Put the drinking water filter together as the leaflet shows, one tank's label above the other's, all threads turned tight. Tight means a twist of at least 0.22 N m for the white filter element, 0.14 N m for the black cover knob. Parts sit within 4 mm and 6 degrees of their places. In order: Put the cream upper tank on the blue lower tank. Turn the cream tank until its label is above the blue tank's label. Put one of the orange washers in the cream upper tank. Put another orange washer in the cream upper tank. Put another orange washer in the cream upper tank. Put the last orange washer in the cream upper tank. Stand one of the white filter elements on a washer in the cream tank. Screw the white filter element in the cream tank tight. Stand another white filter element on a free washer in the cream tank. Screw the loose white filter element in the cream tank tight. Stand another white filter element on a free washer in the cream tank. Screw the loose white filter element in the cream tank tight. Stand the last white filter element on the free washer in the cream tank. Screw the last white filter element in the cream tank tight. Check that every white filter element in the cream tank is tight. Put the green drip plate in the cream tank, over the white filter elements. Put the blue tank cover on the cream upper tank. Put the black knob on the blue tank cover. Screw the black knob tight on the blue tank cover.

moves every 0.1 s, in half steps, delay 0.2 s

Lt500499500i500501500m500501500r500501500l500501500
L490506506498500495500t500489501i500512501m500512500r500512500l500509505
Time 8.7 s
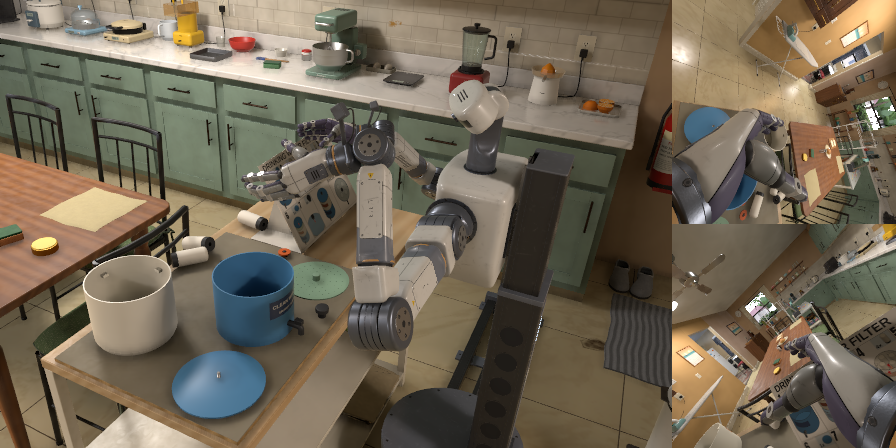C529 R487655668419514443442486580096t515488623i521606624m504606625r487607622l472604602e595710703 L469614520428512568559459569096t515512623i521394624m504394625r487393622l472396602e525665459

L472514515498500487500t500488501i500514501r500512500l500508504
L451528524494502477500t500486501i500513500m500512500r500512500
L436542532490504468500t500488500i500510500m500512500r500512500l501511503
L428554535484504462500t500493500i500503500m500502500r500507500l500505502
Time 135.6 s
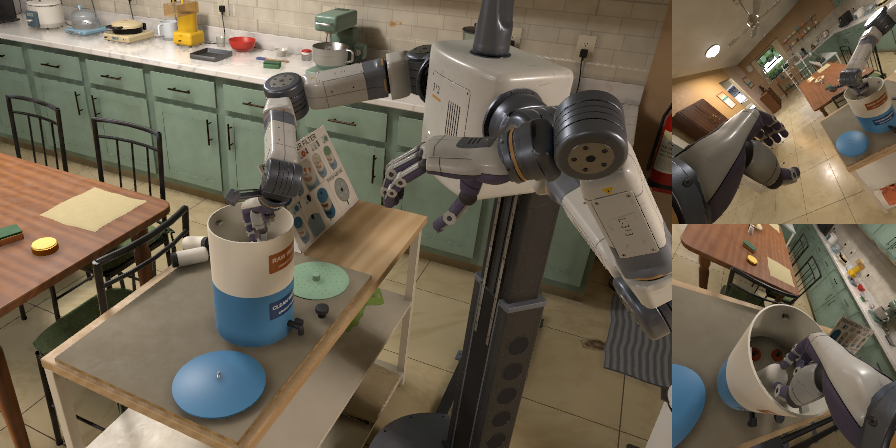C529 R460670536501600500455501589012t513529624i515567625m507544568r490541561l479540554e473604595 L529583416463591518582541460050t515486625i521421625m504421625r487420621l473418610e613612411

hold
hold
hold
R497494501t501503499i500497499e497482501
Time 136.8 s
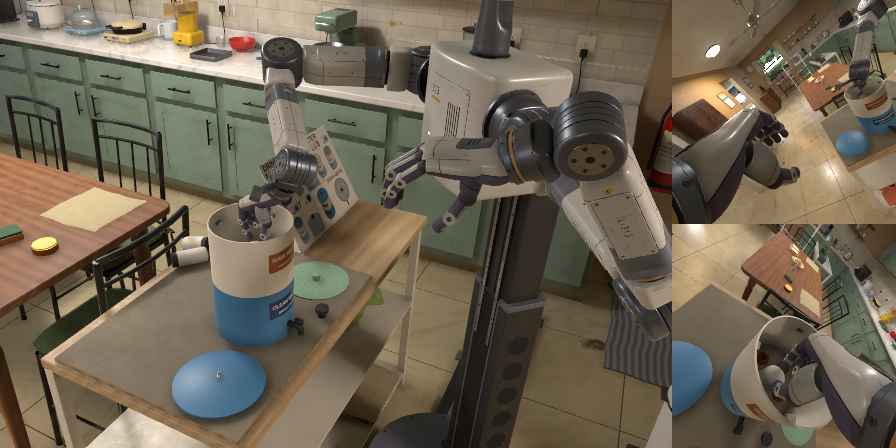C529 R460667536500600500413500549009t515530623i515565625m506544573r490540566l478539559e471584596 L529583415463591518582541460050t515486625i521421625m504421625r487420621l473418610e613612411

R500500500498382499500i499505502
R502500501498382499500i499507502m500500502r500500502l500500502e525490603
R502500501498384499500
R499500502500390500500e520462544
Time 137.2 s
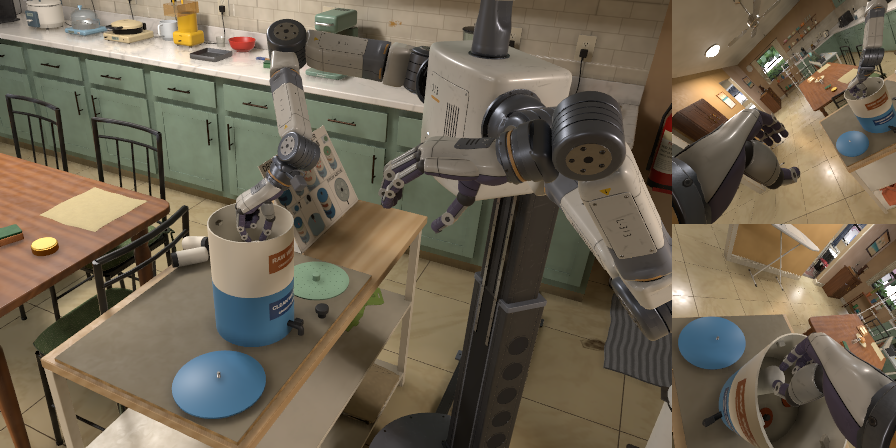C529 R460667536501600501405501468009t515530624i515565625m507544574r490540566l479539559e474577614 L529583416463591518582541460050t515486625i521421625m504421625r487420621l473418610e613612411

R498500499498398499500e511426492
R496500498498422499500
R493496496497450501500
R496498498498472499500e501468471
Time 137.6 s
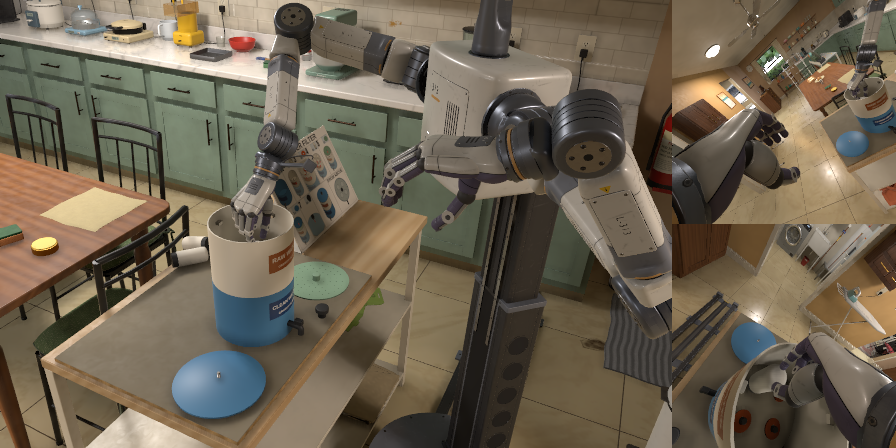C529 R460667537500600501453501412012t515528624i515565625m507544574r490540566l479539560e477569623 L529583416463591518582541460050t515486625i521421625m504421625r487420621l473418610e613612411

R499500502500478500500e499490488
R498500504500482500500e499504502
R497500501500480500500
R499502497500480500500
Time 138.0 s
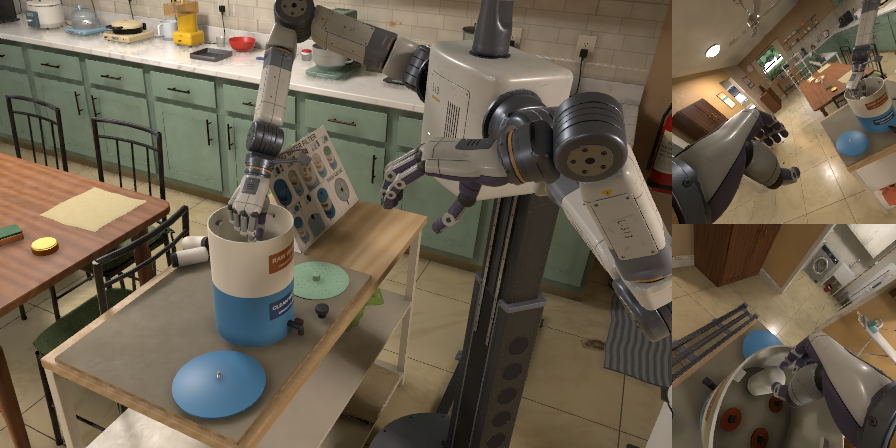C529 R460667537500600501474501403012t515528624i515565625m507544574r490540566l479539560e478561617 L529583415463591518582541460050t515486625i521421625m504421625r487420621l473418610e613612411

R501500498500478500500
R500500500500478500500
R501500503500478500500
R500500500500480500500
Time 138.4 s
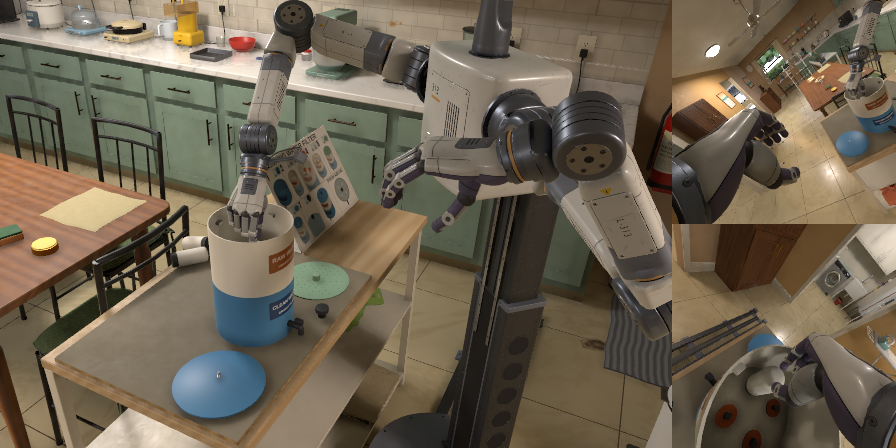C529 R460667536500600501487501401012t515528624i515565625m507544574r490540566l479539560e477568622 L529583415463591518582541460050t515486625i521421625m504421625r487420621l473418610e613612411

R500500500500478500500e502552522
R499500497500456500500e503582524
R500502500500430500500e503602511
R499502502498412499500
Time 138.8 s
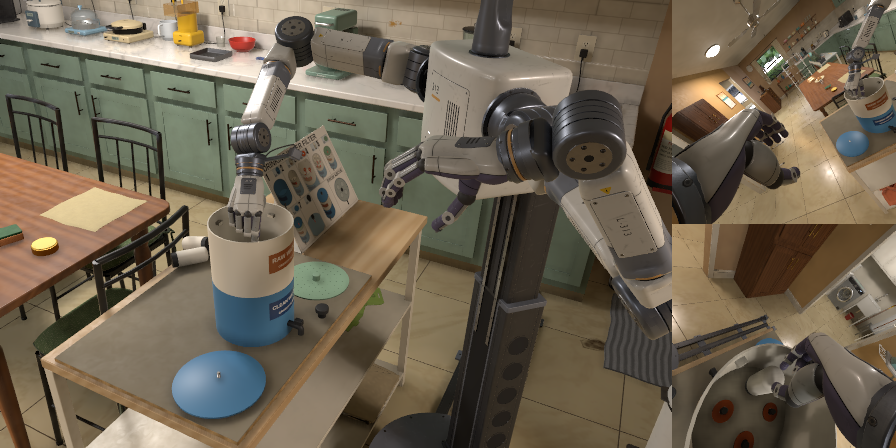C529 R460667536500600501503501400012t515528624i515566625m507544574r490540566l479539560e478578628 L529583416463591518582541460050t515486625i521421625m504421625r487420621l473418610e613612411

R499500502500398500500
R501504498500400500500
R502518496500436500500
R501528498500488500500
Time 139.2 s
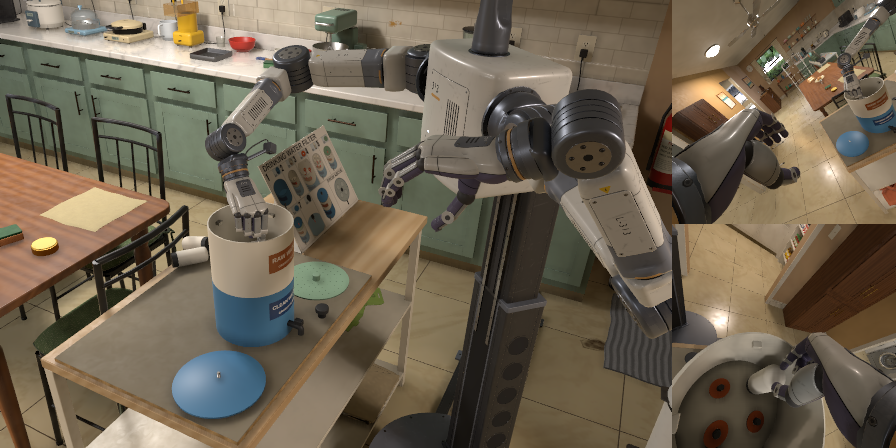C529 R460667537500600500562501421012t515528624i515566625m507544574r490540566l479539560e477594625 L529583416463591518582541460050t515486625i521421625m504421625r487420621l473418610e613612411

R499522502502550501500e509498534
R500514504502590501500e517480563
R500512504500598500500e519470564
R498512504498590499500t502501500
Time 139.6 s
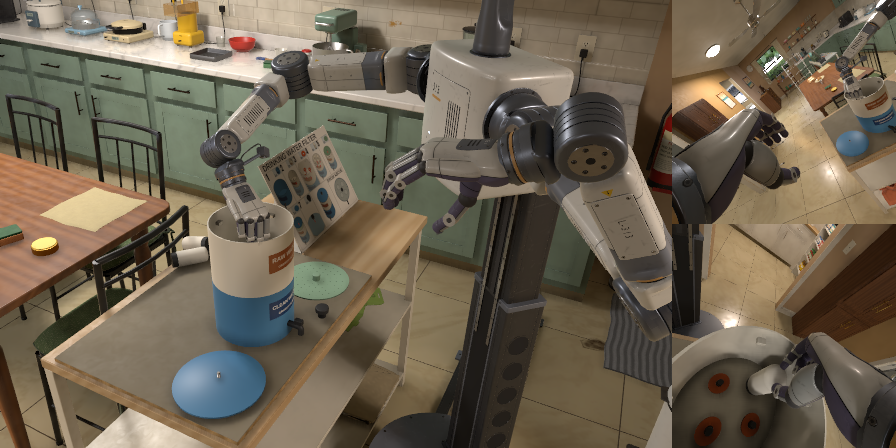C529 R460670536499600501551501414013t513527624i515567626m507544574r490540566l479539560e477595624 L529583416463591518582541460050t515486625i521421625m504421625r487420621l473418610e613612411

R499512502500578500500i500498500
R499510502500566500500t503502500
R501510503498556499500i500497499e497450496
R501510503498550499500t502505499i501495499e497456489
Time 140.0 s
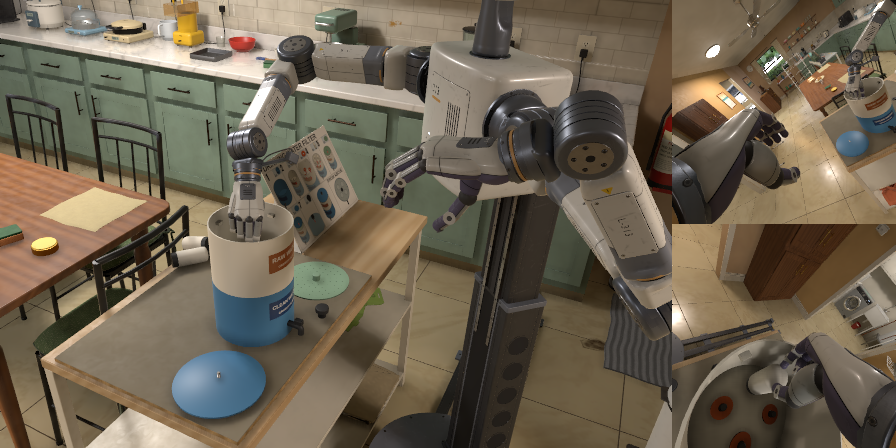C529 R459670536499600501503501400014t514527624i515567626m507544574r490540566l479539560e479590631 L529583416463591518582541460050t515486625i521421625m504421625r487420621l473418610e613612411

R503512504499548497500t501508498i501492498m500500498r500500498l500500498e498482495
R504510502501550498500m500500497r500500497
R504510502501562498500m500500497l500500497
R501510503500574500500m500500497r500501498
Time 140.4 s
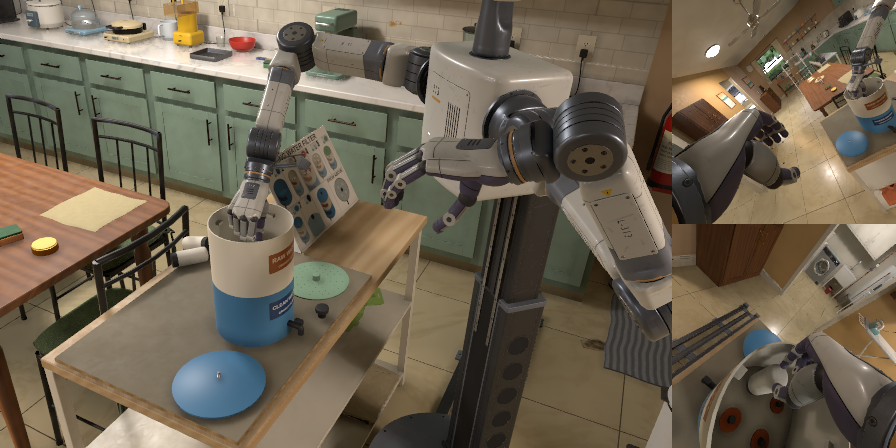C529 R460670536500600500469500405013t513527624i515567625m507544573r490540565l479539559e479582630 L529583416463591518582541460050t515486625i521421625m504421625r487420621l473418610e613612411

R501510503500584500500t503508499i501493499
R501510503500598500500e491552470
R502510501498612499500e481548441
R501510498498620499500t502507499e477548418
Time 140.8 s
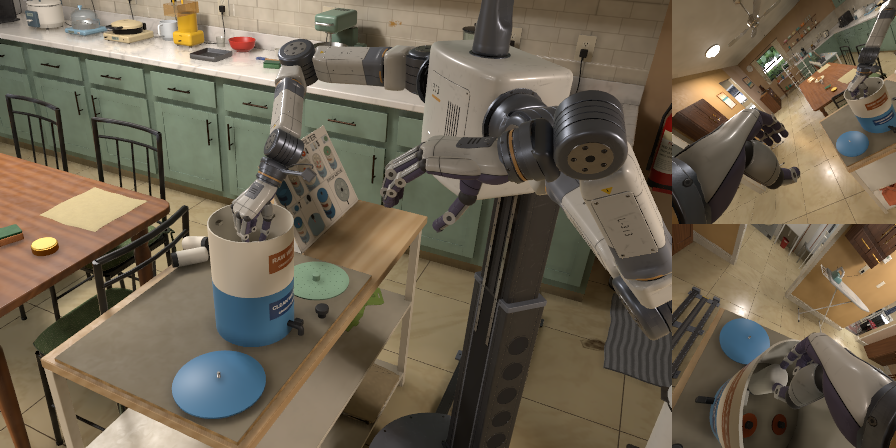C529 R459670536500600501426501433013t514527624i515567625m507544570r490541563l479539556e480592632 L529583416463591518582541460050t515486625i521421625m504421625r487420621l473418610e613612411

R501510498500622500500e478550403
R500510500502620501500r500500499e484548397
R500510500502620501500l500501499e492550399
R501510498501620498500m500500499e493522401
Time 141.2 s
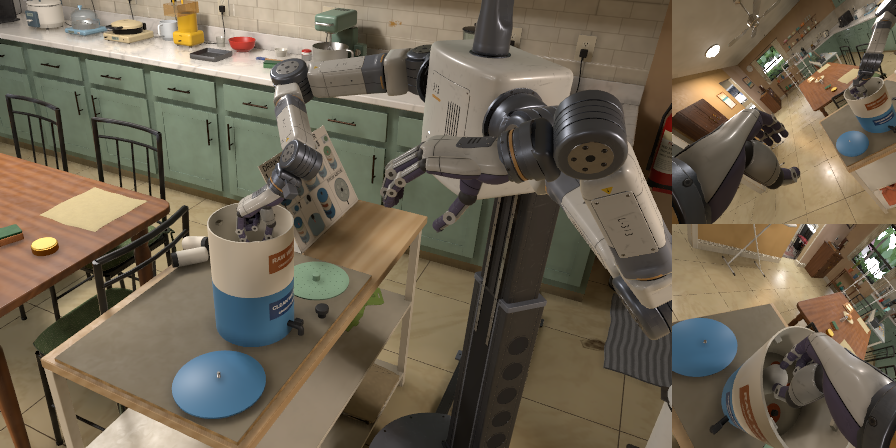C529 R459670536500600499400500509013t513527624i516566625m507544569r490541562l479539556e476601618 L529583416463591518582541460050t515486625i521421625m504421625r487420621l473418610e613612411

R501510498501620498500r499501498e489484404
R500510500502620501500m500500498l501500499e489458409
R500508500502610501500t504507498m500500498r500501498l501500498e493456427
R500508500500572500500m500500498e497470458
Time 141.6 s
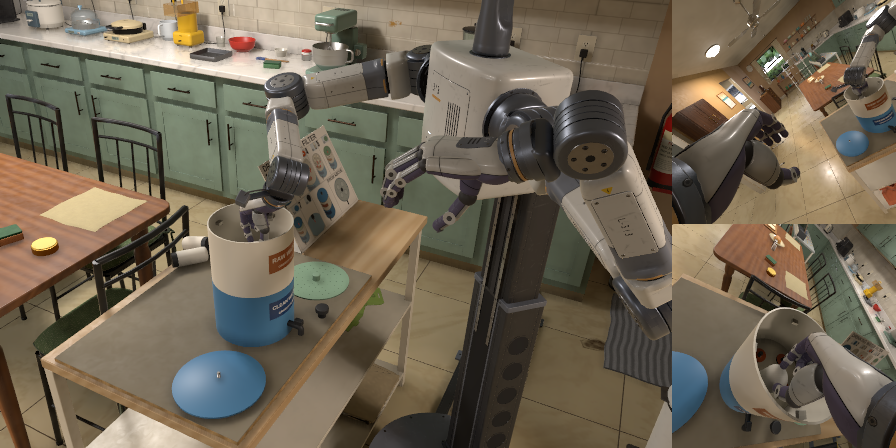C529 R460670536501600499440501580013t512527624i516567626m507544569r490541561l478540555e473605598 L529583416463591518582541460050t515486625i521421625m504421625r487420621l473418610e613612411

Rt509507499m500501498r500501498l500501498
R500508500
hold
Rm500499501r500499501l500500501
